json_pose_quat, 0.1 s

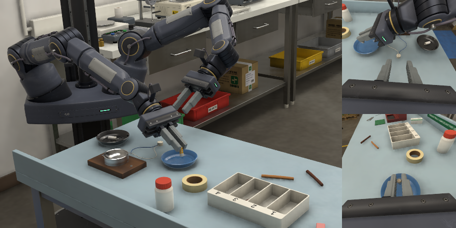R 748 241 54, 76 44 -49, 50 -87 0, 11. L 568 282 96, 42 -72 -56, -86 -50 0, 34. Camera 2027 35 627, -93 14 -35, 16 98 -5
{"right": {"position": [0.748, 0.241, 0.054], "rotation": [0.131, -0.833, -0.222, -0.490], "gripper": 0.011}, "left": {"position": [0.568, 0.282, 0.096], "rotation": [0.235, 0.765, -0.440, 0.407], "gripper": 0.034}}

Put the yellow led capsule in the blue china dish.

{"right": {"position": [0.744, 0.240, 0.043], "rotation": [0.131, -0.832, -0.222, -0.491], "gripper": 0.009}}
